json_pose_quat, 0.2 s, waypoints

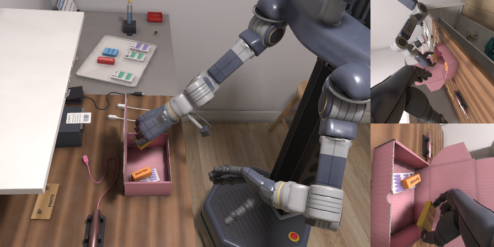R 583 -1 92, 28 -51 -82, 87 49 -1, 36, tips 15 12 124, 15 82 125, 7 45 62, -10 43 56, -22 42 51. L 477 333 184, 83 -15 -53, 17 99 0, 96, tips 15 12 123, 21 -106 124, 4 -106 125, -13 -107 122, -28 -104 102. Base. Camera 802 763 904, -31 -66 -68, -94 34 10
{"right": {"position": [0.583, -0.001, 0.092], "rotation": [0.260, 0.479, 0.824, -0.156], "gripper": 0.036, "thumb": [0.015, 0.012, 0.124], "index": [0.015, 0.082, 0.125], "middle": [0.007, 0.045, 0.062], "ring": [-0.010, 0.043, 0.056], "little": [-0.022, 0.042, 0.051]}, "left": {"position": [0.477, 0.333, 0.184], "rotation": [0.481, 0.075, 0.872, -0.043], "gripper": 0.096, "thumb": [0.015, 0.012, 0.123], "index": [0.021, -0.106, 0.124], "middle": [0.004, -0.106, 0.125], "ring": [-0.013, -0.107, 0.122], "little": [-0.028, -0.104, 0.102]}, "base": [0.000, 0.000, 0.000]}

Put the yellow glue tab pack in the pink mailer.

{"right": {"position": [0.588, 0.007, 0.092], "rotation": [0.260, 0.478, 0.825, -0.152], "gripper": 0.021, "thumb": [0.016, 0.024, 0.123], "index": [0.016, 0.070, 0.124], "ring": [-0.010, 0.043, 0.055]}, "left": {"position": [0.477, 0.332, 0.184]}}
